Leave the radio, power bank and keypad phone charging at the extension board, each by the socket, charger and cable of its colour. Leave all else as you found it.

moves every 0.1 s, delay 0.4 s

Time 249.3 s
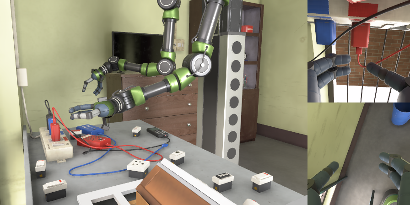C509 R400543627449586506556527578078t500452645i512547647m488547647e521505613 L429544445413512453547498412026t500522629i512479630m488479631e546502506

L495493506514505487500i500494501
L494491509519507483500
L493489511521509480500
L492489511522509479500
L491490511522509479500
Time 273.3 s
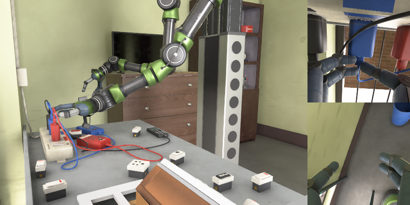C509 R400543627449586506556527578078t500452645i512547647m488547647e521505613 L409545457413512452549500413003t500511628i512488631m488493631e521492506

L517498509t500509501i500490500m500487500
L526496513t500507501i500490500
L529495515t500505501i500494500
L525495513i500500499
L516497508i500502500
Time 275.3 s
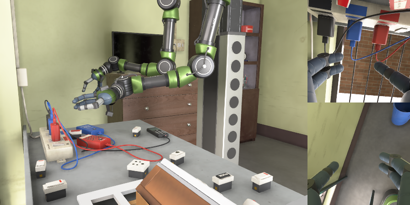C509 R400543627449586506556527578078t500452645i512547647m488547647e521505613 L432538462416527452551506414054t500536634i512465636m488465635e554504510

L574496500521490481500
L574502499520489481500
L574509499519489480500
L572514498518489480500
L566517498516489482500
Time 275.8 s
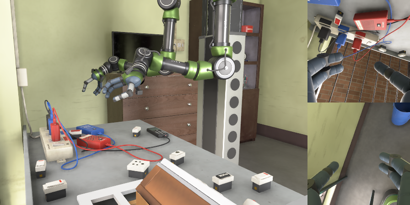C509 R400543627449586506556527578078t500452645i512547647m488547647e520505613 L463530463431560459562518423054t500536634i512465635m488465635e575505512

L557518498514490484500
L543516499510492487500
L530512499507494491500
L517507500
hold
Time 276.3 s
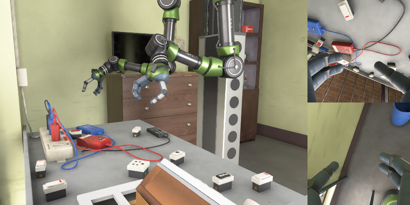C509 R400543627449586506556527578078t500452645i512547647m488547647e520505613 L494535463457586471577518439054t500536634i512464635m488465635e584504516

L503501500500499499500
hold
hold
hold
L501499500
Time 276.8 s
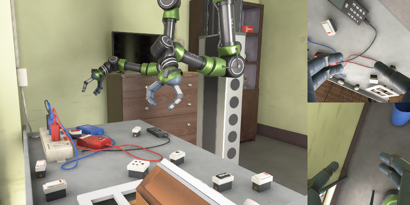C509 R400543627449586506556527578078t500452645i512547647m488547647e520505613 L506539463469593478583515447054t500536634i512464635m488465635e586504518

hold
hold
hold
hold
hold
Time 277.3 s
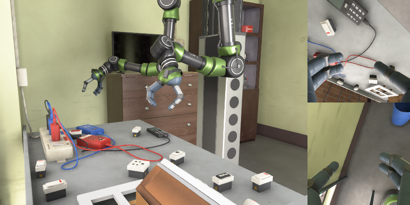C509 R400543627449586506556527578078t500452645i512547647m488547647e520505613 L506540463470593477584514447054t500536634i512464635m488465635e586504518

hold
hold
hold
hold
hold
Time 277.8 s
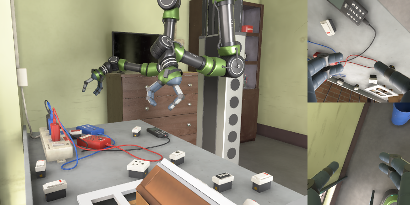C509 R400543627449586506556527578078t500452645i512547647m488547647e520505613 L506540463470593477584514447054t500536634i512464635m488465635e586504518

hold
hold
hold
hold
hold
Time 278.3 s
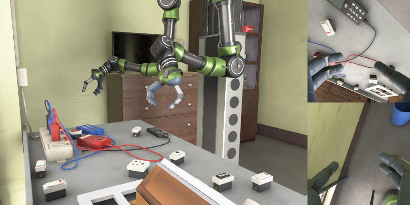C509 R400543627449586506556527578078t500452645i512547647m488547647e520505613 L506539463470593477584514447054t500536634i512464635m488465635e586504518

done
